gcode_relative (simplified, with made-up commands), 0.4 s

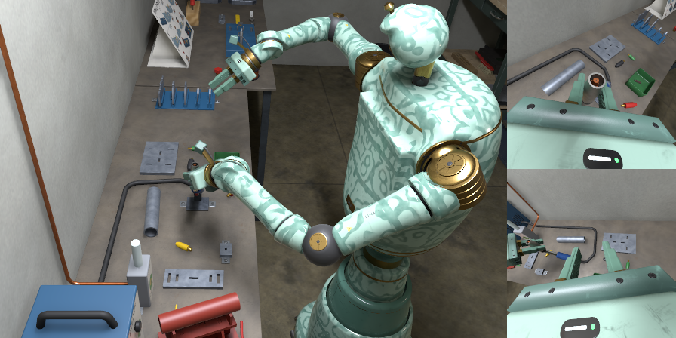R 483 -382 324, 80 16 -58, 19 -98 -1, 40. L 577 -139 190, 44 -72 -53, -86 -51 -1, 24. Base. Camera 634 945 1067, -17 -77 -62, -98 17 5

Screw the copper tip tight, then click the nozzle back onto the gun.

T2 G91 G1 X0.4 Y0.0 Z13.7 A0.0 B0.0 C0.0 S14.3
